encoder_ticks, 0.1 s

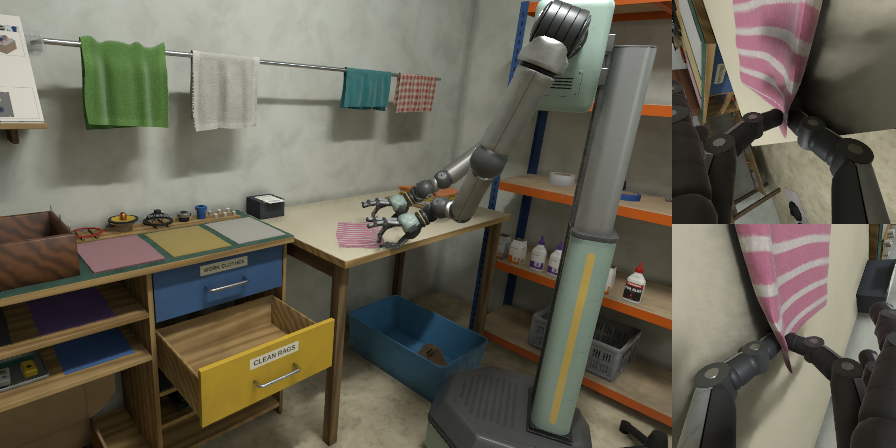R joints 20 27 -59 58 5 -3 45, 622 -173 785, 74 33 -58, 54 22 81, 0, tips 0 -11 144, 23 78 145, 0 7 146, -23 78 145. L joints 19 0 -89 47 60 -53 61, 512 69 783, 75 33 -58, -53 -23 -82, 1, tips 0 11 144, 23 -88 141, 0 -8 146, -23 -78 145. Torso joints 932. Base. Camera 76 1495 1286, 38 -88 -29, -91 -41 6
2278,2353,1381,2710,2101,2016,2558,0,0,-11,144,23,78,145,0,7,146,-23,78,145,2270,2047,1039,2583,2728,1445,2740,1,0,11,144,23,-88,141,0,-8,146,-23,-78,145,932,0,0,2048

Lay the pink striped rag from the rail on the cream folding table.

2278,2354,1381,2713,2100,2015,2558,0,0,-5,142,23,84,142,0,-3,142,-23,84,142,2271,2049,1040,2587,2729,1444,2738,1,0,4,142,23,-92,138,0,2,142,-23,-84,142,932,0,0,2048
